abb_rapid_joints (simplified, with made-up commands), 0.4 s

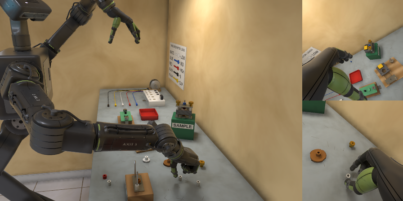R joints 62 69 -73 76 103 -42 -13, 545 -428 35, -1 20 -98, 98 21 4, 13, tips 15 27 124, 16 67 126, 6 44 74, -10 40 66, -22 39 60. L joints 136 9 -86 82 98 -96 74, 424 -46 454, 0 0 -100, -100 0 0, 96, tips 15 12 123, 21 -106 124, 4 -106 125, -13 -107 122, -28 -104 102. Torso joints 428. Base. Camera 234 -1060 530, 28 91 -32, 96 -29 2
T_ROB_R: MoveAbsJ [62.4,69.3,-73.3,75.6,102.6,-41.7,-13.4], v10, fine, tool0;
T_ROB_R: g_MoveTo 12.7;
T_ROB_R: Set_thumb [15.2,27.4,124.3];
T_ROB_R: Set_index [15.6,66.5,125.5];
T_ROB_R: Set_middle [6.3,43.5,74.3];
T_ROB_R: Set_ring [-10.1,40.4,66.2];
T_ROB_R: Set_little [-21.8,38.7,59.9];
T_ROB_L: MoveAbsJ [135.6,8.6,-86.0,82.2,97.8,-96.3,74.5], v10, fine, tool0;
T_ROB_L: g_MoveTo 96.0;
T_ROB_L: Set_thumb [15.1,12.0,123.1];
T_ROB_L: Set_index [21.1,-105.7,124.2];
T_ROB_L: Set_middle [4.0,-106.2,125.3];
T_ROB_L: Set_ring [-12.5,-106.9,121.5];
T_ROB_L: Set_little [-28.1,-104.4,102.2];
Set_torso [428.4];
Set_base [0.0,0.0,0.0];

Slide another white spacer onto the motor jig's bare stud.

T_ROB_R: MoveAbsJ [60.6,68.1,-73.3,74.2,103.2,-39.9,-14.8], v50, fine, tool0;
T_ROB_R: g_MoveTo 14.1;
T_ROB_R: Set_thumb [15.2,26.4,124.3];
T_ROB_R: Set_index [14.7,66.4,125.5];
T_ROB_R: Set_middle [6.2,43.6,74.5];
T_ROB_R: Set_ring [-10.1,40.4,66.4];
T_ROB_R: Set_little [-21.6,38.7,59.9];
Set_base [0.0,0.1,0.0];
